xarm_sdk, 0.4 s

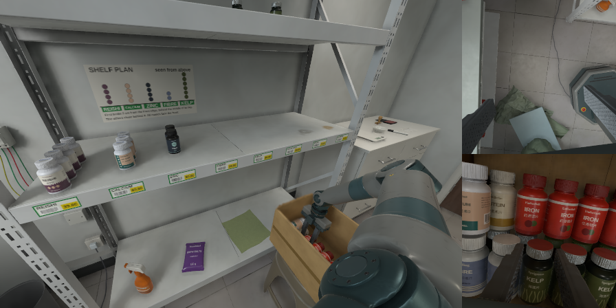R 308 -730 315, 3 13 -99, -97 26 0, 45. L 503 549 1105, 0 0 -100, 0 -100 0, 128. Base. Head -40 28. Camera 123 -60 1107, 68 -57 -46, -64 -77 0
right.set_servo_cartesian([308.1, -729.6, 315.3, 179.8, 7.8, -105.1])
right.set_gripper_position(297)
left.set_servo_cartesian([503.4, 548.6, 1105.2, -180.0, 0.1, 0.0])
left.set_gripper_position(850)
base.move(0.0, 0.0, 0.0)
head.move(-40.1, 27.5)

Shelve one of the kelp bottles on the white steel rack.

right.set_servo_cartesian([308.2, -725.8, 283.7, 179.9, 7.7, -105.1])
left.set_servo_cartesian([503.3, 549.0, 1105.1, -180.0, 0.0, 0.0])
base.move(-0.1, -0.1, 0.0)
